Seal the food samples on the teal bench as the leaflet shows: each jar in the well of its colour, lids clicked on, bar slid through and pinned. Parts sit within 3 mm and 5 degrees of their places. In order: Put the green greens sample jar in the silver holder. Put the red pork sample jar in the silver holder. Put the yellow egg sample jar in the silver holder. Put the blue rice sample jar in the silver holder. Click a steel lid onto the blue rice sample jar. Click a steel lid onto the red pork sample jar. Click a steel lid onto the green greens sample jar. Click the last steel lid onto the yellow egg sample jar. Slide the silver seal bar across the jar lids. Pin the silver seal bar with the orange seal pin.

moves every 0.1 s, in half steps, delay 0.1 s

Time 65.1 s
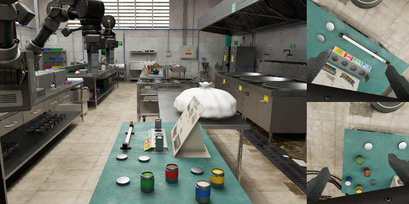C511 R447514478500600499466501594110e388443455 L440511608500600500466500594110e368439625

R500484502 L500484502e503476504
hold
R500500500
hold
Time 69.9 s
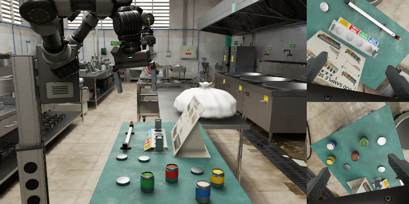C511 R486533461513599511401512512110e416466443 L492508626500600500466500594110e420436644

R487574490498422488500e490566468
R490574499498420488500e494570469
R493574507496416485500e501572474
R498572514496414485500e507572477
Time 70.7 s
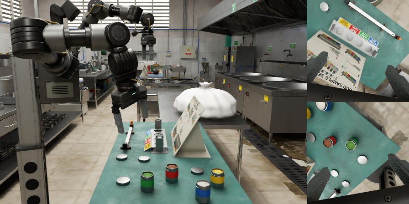C511 R484561463513597521450525417110e417493434 L492508626500600500466500594110e420436644

R513550538492416481500e527552495
R515546538492418481500e531550498
R515540540492420481500e530540500
R515534538492424481500e528532502
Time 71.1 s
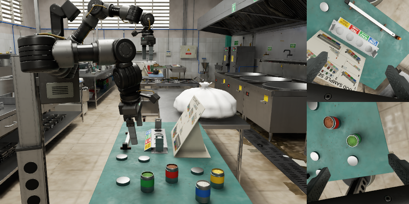C511 R487571470512596524505523403110e423502433 L491508626500600500466500594110e420436644

R513530536492428481500e529532506
R516524534490432483500e532528504
R516520532492438483500e529518508
R512518530492444485500e526516505
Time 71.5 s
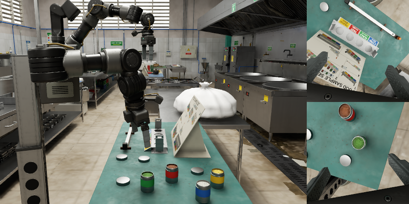C511 R490577477512596524552515416110e429507434 L492508626500600500466500594110e420436644

R513514526492450487500e526514505
R511510522491456489500e525510507
R510508519493462489500e520508505
R508506515495468491500e514504504
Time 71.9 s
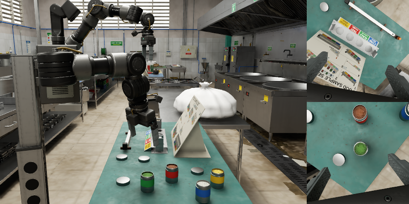C511 R493579482512597523577505437110e433509436 L492508626500600500466500594110e420436644

R504504513497476494500e512506504
R503502508497482496500
hold
R502500502
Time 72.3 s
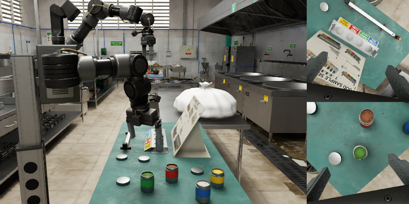C511 R494580484513597522587500450110e435510436 L492508626500600500466500594110e420436644

R500500500500500500500
hold
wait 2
R500536502500500500468 L473526503500492502470
R500574502 L445556503499482504500
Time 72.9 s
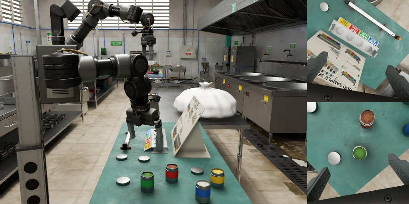C511 R494581484513597522587500450110e435510436 L491508626500600500466500594110e420435645

R498608502 L423580506497468506500
R500616500 L416590509495458505500
R500608500 L416598513495450507500
R500586500 L420604514493444507500
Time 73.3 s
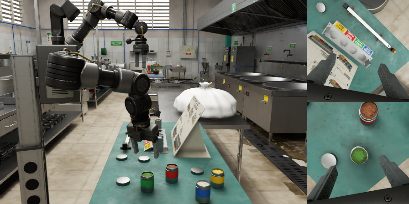C511 R494601484512597522587500450078e439512437 L477524627497600498446500584080e419435660

R500548500 L425606517493438509500
R498520500 L427608517491434509500
L433610520491432507500e528554582
L439610522489432505500e528560578
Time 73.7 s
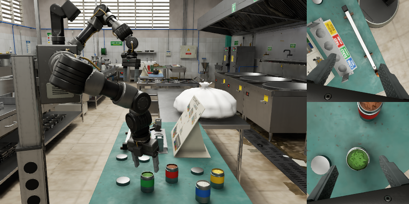C511 R494609484513597522587500450078e441513438 L463545630494599491417500555080e424444677

L446614525487432504500e533582589
L452616526487432504500e534600593
L458618529490436503500e532620595
L464618532490442501500e525628588
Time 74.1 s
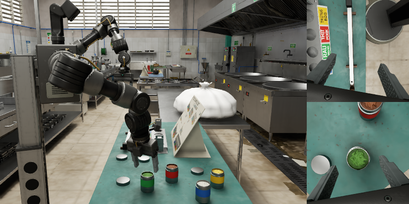C511 R494609484513597522587500450078e441513438 L453567635497598481401500512080e431463694

L467616534492448499500e515638589
L471614537492456499500e504636577
L478600533494466497500e496628562
L485578526496478498500e490600547
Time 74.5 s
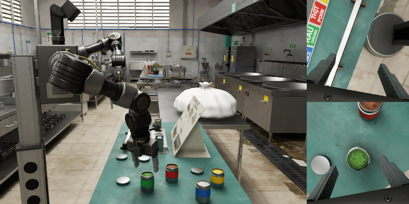C511 R494609484513597522587500450078e441513438 L446589642505597476402500479080e432489709

L492546515e493560523
L497518506500496500500e497524508
hold
L500498498
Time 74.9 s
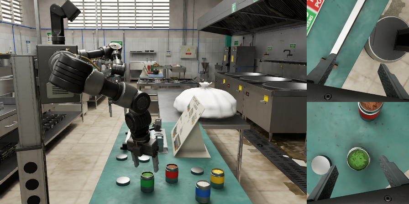C511 R494609484513597522587500450078e441513438 L445597644507597475404500472080e431496712

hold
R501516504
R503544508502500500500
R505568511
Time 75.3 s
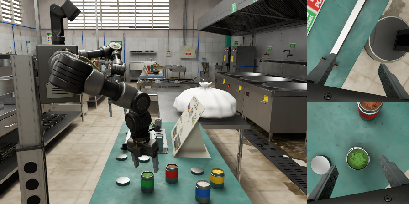C511 R494611485513597522587500450078e443514439 L445598644507597475404500472080e431496712

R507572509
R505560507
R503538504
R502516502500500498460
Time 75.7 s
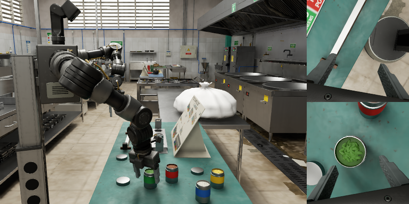C511 R495624486512597523587501450078e449517442 L445598644507597475404500472080e431496712

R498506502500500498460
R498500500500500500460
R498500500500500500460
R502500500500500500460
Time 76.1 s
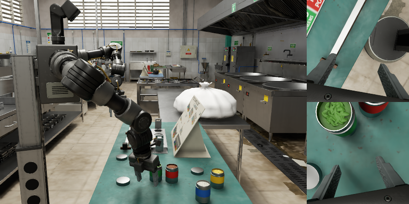C511 R495625486513596523587500450045e449518442 L445597644507597475404500472080e431496712

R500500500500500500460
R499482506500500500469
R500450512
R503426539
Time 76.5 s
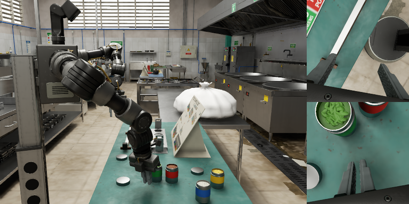C511 R495623487513596523587500450000e448517441 L445598644507597475404500472080e431496712

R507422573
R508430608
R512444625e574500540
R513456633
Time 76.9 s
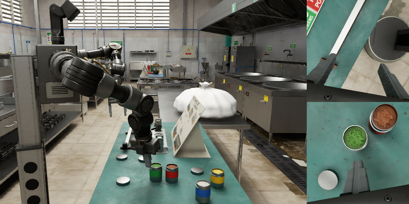C511 R496609502513596523587500450000e454516445 L445597644507597475404500472080e431496712

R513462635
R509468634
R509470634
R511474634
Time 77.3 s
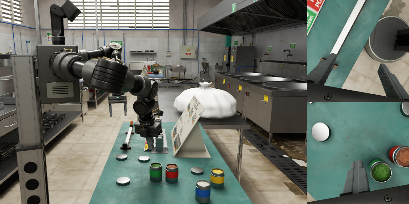C511 R499602528513596523587500450000e473516460 L445597644507597475404500472080e431496712

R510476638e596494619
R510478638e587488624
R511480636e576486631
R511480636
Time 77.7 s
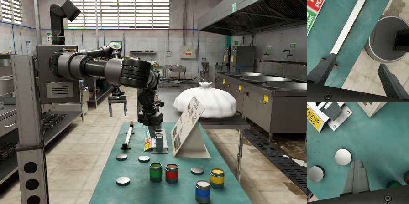C511 R501598554513596523587500450000e490515483 L445597644507597475404500472080e431496712

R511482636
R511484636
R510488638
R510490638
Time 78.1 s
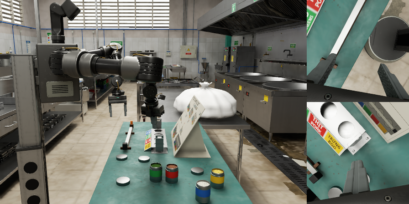C511 R504594584513596523587500450000e499514510 L445598644507597475404500472080e431496712

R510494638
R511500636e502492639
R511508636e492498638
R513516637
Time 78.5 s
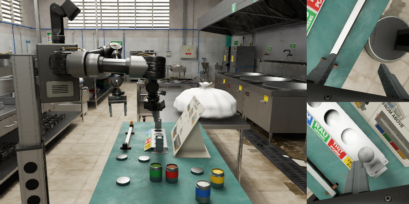C511 R506594607513597523587500450000e500513537 L445598644507597475404500472080e431496712

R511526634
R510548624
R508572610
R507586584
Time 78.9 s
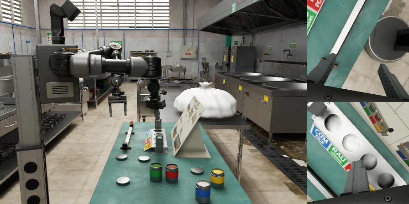C511 R508601633512597523587500450000e494519562 L445598644507597475404500472080e431496712

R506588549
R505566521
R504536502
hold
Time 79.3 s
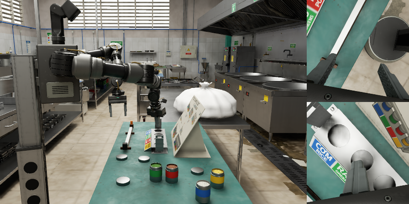C511 R509615642513597523587500450000e488527571 L445598645507597475404500472080e431496712

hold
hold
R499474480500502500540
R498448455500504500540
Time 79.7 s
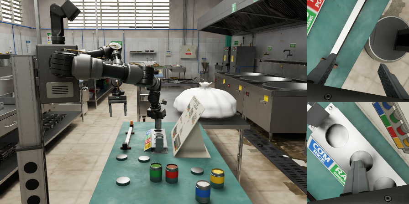C511 R509615641513596523587500450000e489527569 L445598645507597475404500472080e431496712

R498438419500506500540
R496450393500508500540
R494466374500510502540
R495474370498512502537
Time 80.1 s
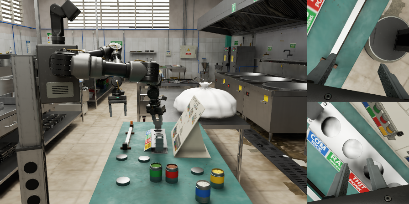C511 R508605626515596523584500446048e497521550 L445598644507597475404500472080e431496712

R495484368498514502500
R495488370498516500500
R493494366500516502500e506490378
R493496366500518502500
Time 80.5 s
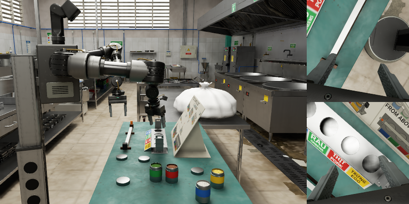C511 R507602602517596521579500439078e500519526 L445598644507597475404500472080e431496712

R493498366500518502500
R493500368498518500500
R493500368498518500500
R493502370498518502500
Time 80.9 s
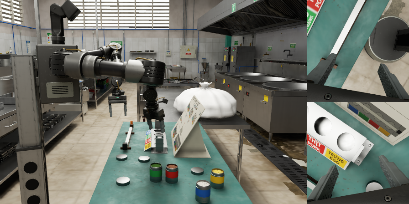C511 R505601576519596519571500430078e497518502 L445598644507597475404500472080e431496712

R495504370500516502500
R495504370500516500500
R495506368500516500500e439490381
R493506370500516500500e430490386
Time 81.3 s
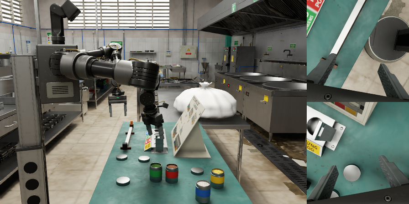C511 R504602551521596517563500422078e487518478 L445598644507597475404500472080e431496712

R492508372500514500500
R493510370500514500500
R494514372498512502500
R496518376500510502500
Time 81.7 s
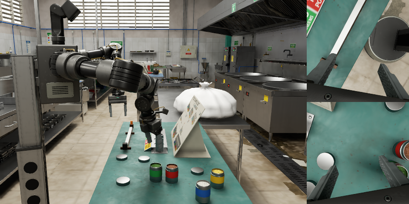C511 R503604526522596515555500416078e471517458 L445597644507597475404500472080e431496712

R499528399500508500500
R500532425
R501524462
R500510486
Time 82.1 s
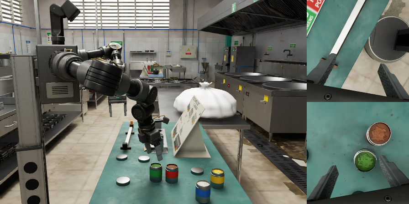C511 R502609507522597514551500414078e460517449 L445597644507597475404500472080e431496712

hold
hold
hold
hold
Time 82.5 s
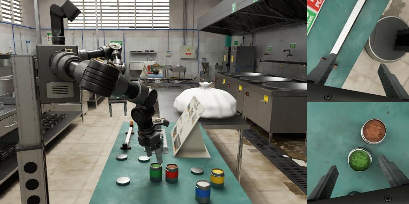C511 R502609507522597513551500414078e460517448 L445597644507597475404500472080e431496712

R506528501
R510558501
R510576501
R508568501
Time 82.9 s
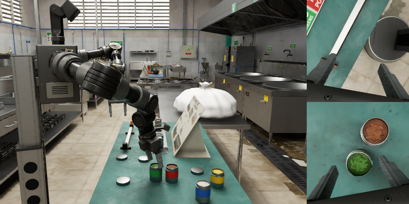C511 R504618507522597513551500414078e462521451 L445597644507597475404500472080e431496712

R506548501
R502528500500500500460
R500512500500500500460
R500502502500500500460
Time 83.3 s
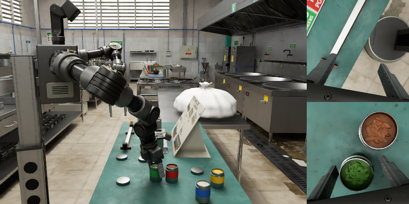C511 R504625507522597513551500414068e464524452 L445597644507597475404500472080e431496712

R500500502500500500460e506492503
R500498500500500500460e504494502
R500498500500500500490
R500498500500502500490
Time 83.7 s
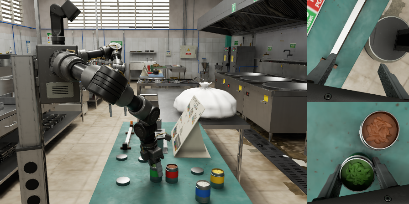C511 R504625507522597513551500414053e465523453 L445598644507597475404500472080e431496712

R500488500500500500490
R498474500
R500462500
R498458500
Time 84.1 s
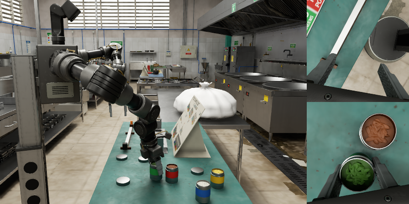C511 R504620507522597513551500414053e464521452 L445598644507597475404500472080e431496712

R500470500
hold
R500498500
hold
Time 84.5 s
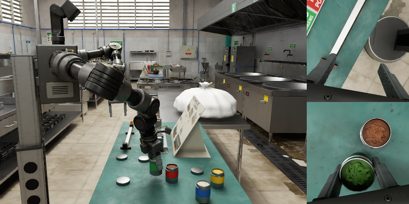C511 R504618507522597513551500414053e463520451 L445598644507597475404500472080e431496712

hold
R491478525
R481460554
R470456591
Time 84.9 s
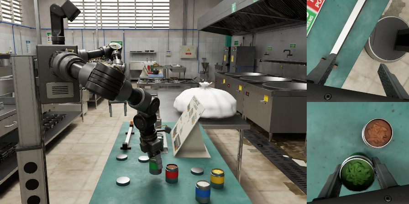C511 R503614511522597514551501414053e464520452 L445597644507597476404500472080e431496712

R463468614498500500500e576502568
R459478628
R459482628
R457484630
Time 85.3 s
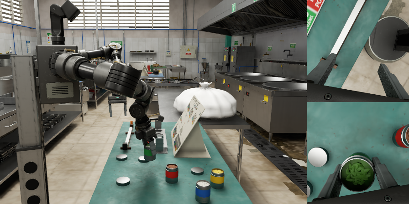C511 R496609534522597513551500414053e480521468 L445598644507597475404500472080e431496712

R459486628
R465488631e584484660
R473490634e572466677
R485488635e556452679
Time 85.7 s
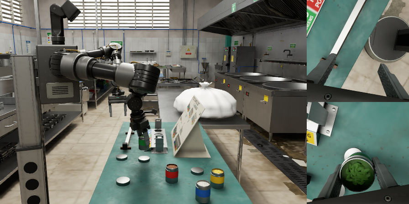C511 R489607559522597513551500414053e496519498 L445597644507597476404500472080e431496712

R491490634e535464666
R501492633e517476649
R509494634
R521494634
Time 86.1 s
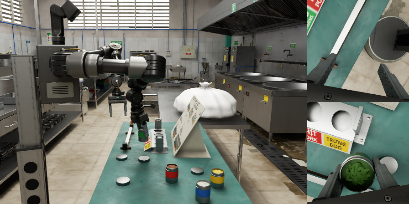C511 R489606585522597512551499414053e501514528 L445598644507597475404500472080e431496712

R529494631
R538498628
R544498627
R548502625
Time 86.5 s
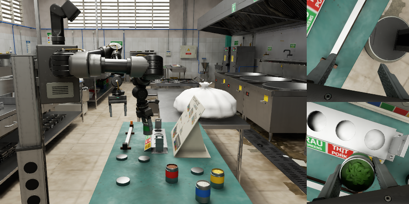C511 R496606610522597512551500414053e498515549 L445598644507597475404500472080e431496712

R551506623502502498500
R551518623
R548528615
R537542589
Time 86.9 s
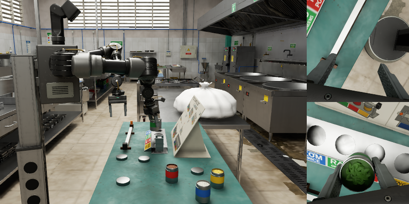C511 R506609634522597513550500413053e490518570 L445598644507597475404500472080e431496712

R527546558
R515536526
hold
R502502496
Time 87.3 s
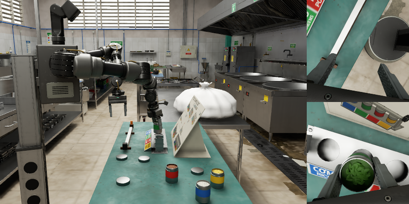C511 R509616642522597513550500413053e484524578 L445598644507597475404500472080e431496712

hold
hold
R504502497
R509504493
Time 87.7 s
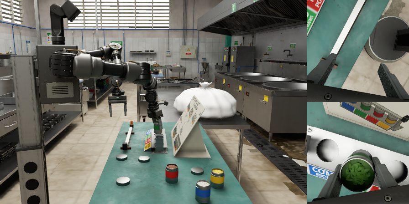C511 R509616642523597513550500414053e484524578 L445598644507597475404500472080e431496712

R509508493
R502512496
R500518498
R498522500
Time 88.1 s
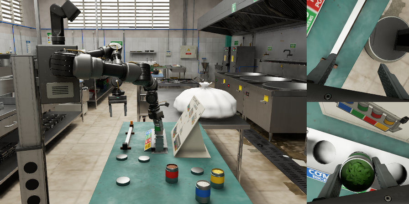C511 R511618641522597513550500414053e484526578 L445598644507597475404500472080e431496712

R500526500
R500526500
R500522498
R498514500
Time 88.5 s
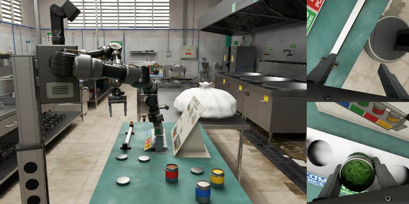C511 R511623641522597513550500414053e483529578 L445598644507597475404500472080e431496712

R500506500
hold
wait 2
R500500498500500500513
hold
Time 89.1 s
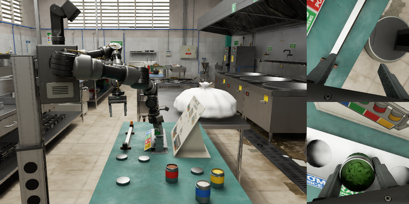C511 R511624641523597513550500414053e483530579 L445598644507597475404500472080e431496712

hold
R498500500
R498494500
R500470500
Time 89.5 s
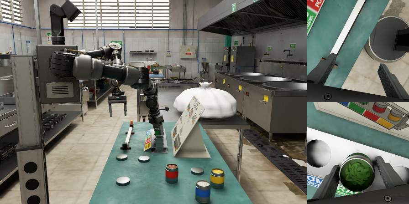C511 R510624641522597513550500414066e483530579 L445598644507597475404500472080e431496712

R500442498500500500512
R501414494
R500400484500498500500
R503396458500496500500
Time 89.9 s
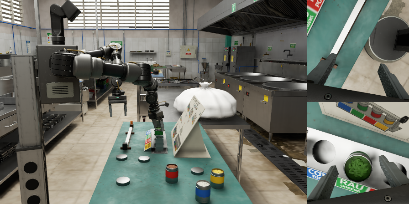C511 R511610640523596513550500414078e487520575 L445598644507597475404500472080e431496712

R505404430
R507424400498496502500
R509444382498494502500
R508464374500492502500
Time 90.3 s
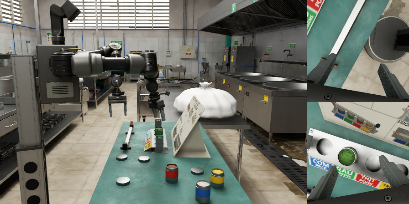C511 R511595626523596514553500415078e496509557 L445598644507597475404500472080e431496712

R509478370500492502500
R509488368500494502500
R509496368500494502500e513490371
R507504368500492502500e503490365
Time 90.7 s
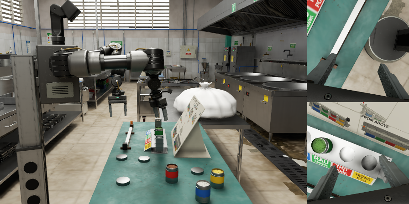C511 R513591601522596515557500418078e501506531 L445598644507597475404500472080e431496712

R507508368500492500500e495496370
R507512368498492500500e485508365
R511510370498492500500e477512366
R509516370500492502500e468514371
